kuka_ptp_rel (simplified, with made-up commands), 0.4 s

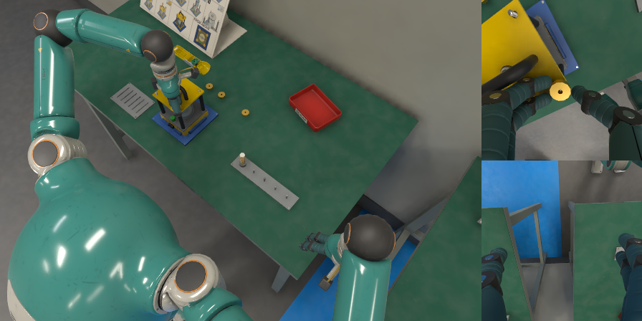R joints 115 127 -55 119 122 -108 -62, 322 -427 203, 1 1 -100, 0 100 1, 126, tips 0 -75 146, 12 74 147, -12 74 147. L joints 139 77 -79 120 -63 94 -49, 417 164 153, 0 0 -100, -55 -84 0, 22, tips 0 20 145, 12 -20 146, -12 -19 146. Torso joints 322. Base. Camera 97 -376 968, 33 31 -89, 65 -76 -2

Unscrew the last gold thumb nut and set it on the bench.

L: PTP_REL {A1 -0.07, A2 0.01, A3 -0.12, A4 0.07, A5 -0.11, A6 -0.15, A7 -0.02}
L: GRIP(20.4)
L: SET_thumb({thumb_x 0.0, thumb_y -2.2, thumb_z 1.1})
L: SET_index({index_x 0.0, index_y 3.4, index_z 0.1})
L: SET_middle({middle_x 0.0, middle_y 3.9, middle_z -0.1})
